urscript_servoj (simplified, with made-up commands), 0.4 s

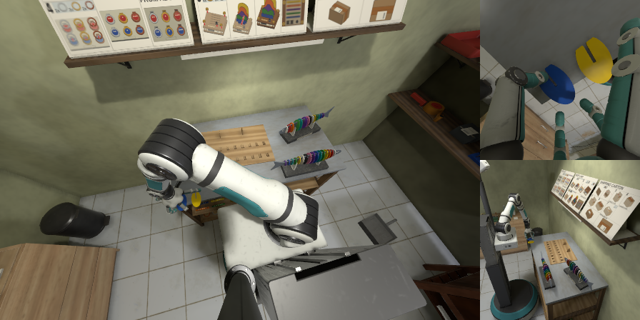R joints -59 49 105 -6 26 -114, 328 428 34, 4 -3 -100, -100 2 -4, 74, tips 0 -44 147, 113 -36 129, 27 37 146, -27 36 146, -113 -37 129. Torso joints 766. Base. Head -14 59. Camera 9 174 896, 50 -13 -86, -24 -97 0
servoj([-1.0338, 0.8580, 1.8384, -0.1082, 0.4464, -1.9911])
rq_move(136)
set_thumb([0.000, -0.044, 0.147])
set_index([0.113, -0.036, 0.129])
set_middle([0.027, 0.037, 0.146])
set_ring([-0.027, 0.036, 0.146])
set_little([-0.113, -0.037, 0.129])
set_torso([0.766])
set_base([0.000, 0.000, 0.0000])
set_head([-0.2432, 1.0324])

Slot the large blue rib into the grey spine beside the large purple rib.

servoj([-1.2056, 0.8194, 1.9570, -0.8104, 0.4047, -1.1583])
rq_move(180)
set_thumb([0.000, -0.029, 0.147])
set_middle([0.018, 0.025, 0.146])
set_ring([-0.017, 0.024, 0.147])
